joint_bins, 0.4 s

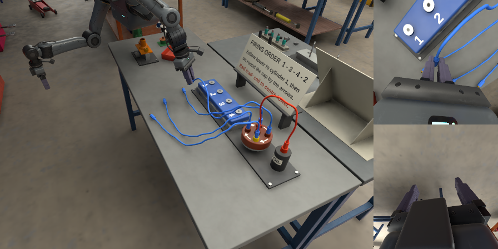R joints 26 -3 -6 73 2 -100 5, 576 -188 672, 0 0 -100, 0 -100 0, 94. L joints 136 19 90 137 32 8 38, 31 603 914, -20 21 -96, 90 42 -10, 14. Torso joints 299. Base. Camera 608 1390 1553, -42 -59 -69, -82 58 0

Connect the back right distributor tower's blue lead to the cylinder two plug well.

128 128 128 128 128 128 128 255 78 111 165 136 73 60 209 1 128 128 128 128
